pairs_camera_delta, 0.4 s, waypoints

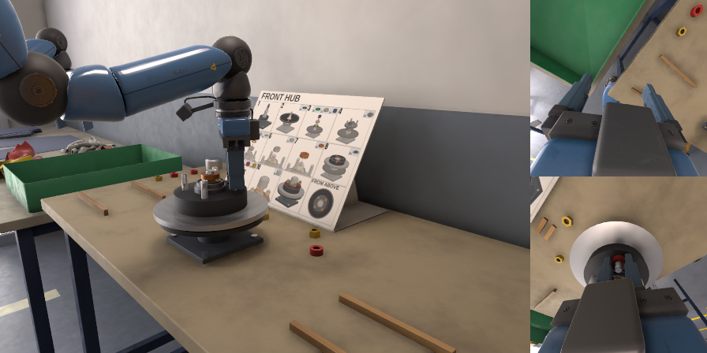R -56 8 787, 2 96 27, 18 26 -95, 24. L -541 -148 1175, 8 91 40, 91 9 -40, 94. Base. Camera 341, -2 -96 -26

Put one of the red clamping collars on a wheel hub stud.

R: position x=+0 y=+6 z=+1 grip=-24 | L: position x=+0 y=+0 z=+0 | base forward=+0 left=+0 turn_left=+0.0
